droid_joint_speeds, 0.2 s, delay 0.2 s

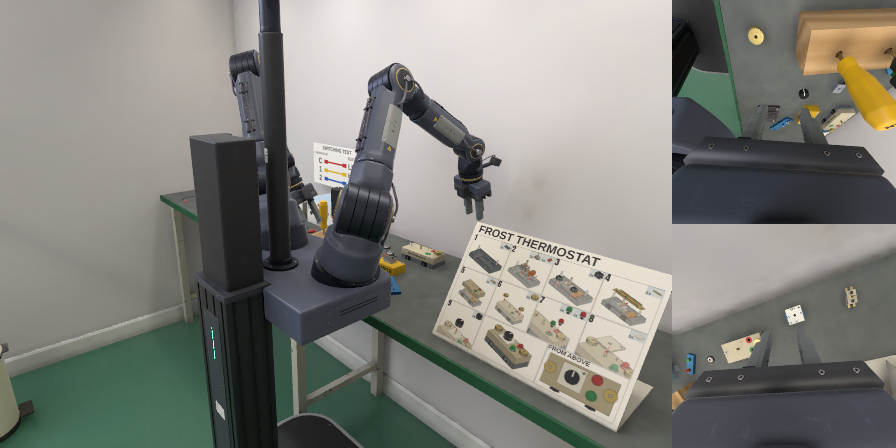R joints -45 54 -57 89 37 40 -5, 589 -137 213, 34 4 -94, -23 -96 -13, 37. L joints 40 10 -4 139 31 30 23, 269 267 150, 23 -44 -87, 97 14 18, 47. Torso joints 583. Base. Camera -572 -877 612, 60 73 -31, 77 -64 0

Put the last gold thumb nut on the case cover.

[0.01, 0.00, 0.01, 0.00, 0.00, -0.01, -0.01, 0.67, 0.75, 0.57, 0.30, -0.14, 0.47, -0.23, -0.34, 0.58, 0.003, 0.000, 0.000, 0.00]
